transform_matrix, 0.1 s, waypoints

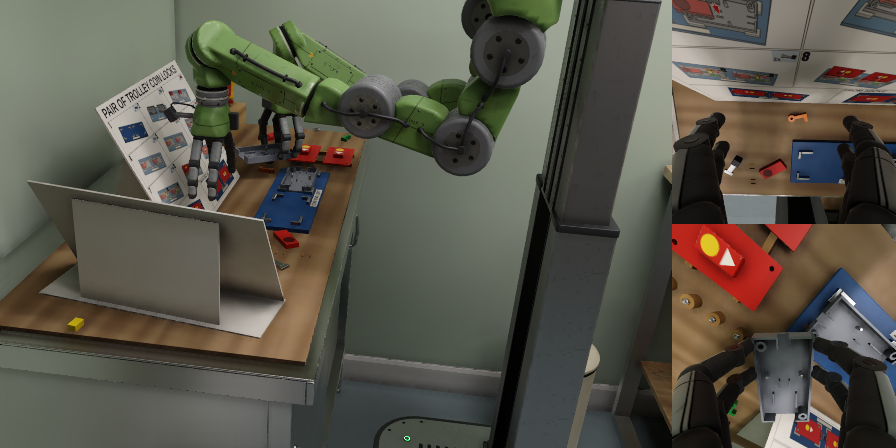R 524 -242 73, 5 -2 -100, -64 77 -5, 62, tips 18 -39 146, 18 39 146, -18 39 146, -18 -39 146. L 590 108 115, 0 0 -100, 0 -100 0, 126, tips 18 74 147, 18 -74 147, -18 -74 147, -18 74 147. Base. Camera 236 1383 621, 8 -91 -41, -99 -11 6
right matrix: -0.768 -0.639 0.050 0.524 -0.640 0.768 -0.019 -0.242 -0.026 -0.047 -0.999 0.073; gripper: 0.062; thumb: 0.018 -0.039 0.146; index: 0.018 0.039 0.146; middle: -0.018 0.039 0.146; ring: -0.018 -0.039 0.146
left matrix: 1.000 0.000 -0.003 0.590 0.000 -1.000 0.002 0.108 -0.003 -0.002 -1.000 0.115; gripper: 0.126; thumb: 0.018 0.074 0.147; index: 0.018 -0.074 0.147; middle: -0.018 -0.074 0.147; ring: -0.018 0.074 0.147
base: 0.000 0.000 0.000

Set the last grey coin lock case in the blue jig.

right matrix: -0.654 -0.755 0.054 0.506 -0.756 0.654 -0.017 -0.209 -0.023 -0.052 -0.998 0.072; gripper: 0.047; thumb: 0.018 -0.021 0.143; index: 0.018 0.012 0.140; middle: -0.018 0.012 0.140; ring: -0.018 -0.012 0.141
left matrix: 1.000 0.000 -0.001 0.591 0.000 -1.000 0.001 0.108 -0.001 -0.001 -1.000 0.115
